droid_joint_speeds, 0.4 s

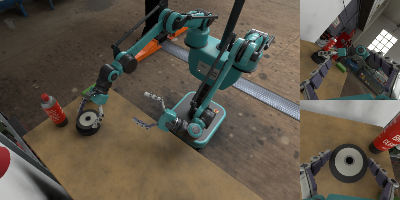R joints 3 70 105 0 46 0, 959 -221 60, 69 -3 -72, -5 -100 -1, 110. L joints 3 70 129 105 74 -39, 802 -20 186, 32 -91 24, -61 0 80, 116. Torso joints 262. Camera 1133 321 829, -48 -40 -78, -65 76 1

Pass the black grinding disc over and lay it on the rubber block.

[0.00, 0.17, -0.07, 0.01, 0.02, -0.01, 0.13, 0.00, -0.01, 0.00, 0.00, 0.00, 0.00, 0.00, 0.000]
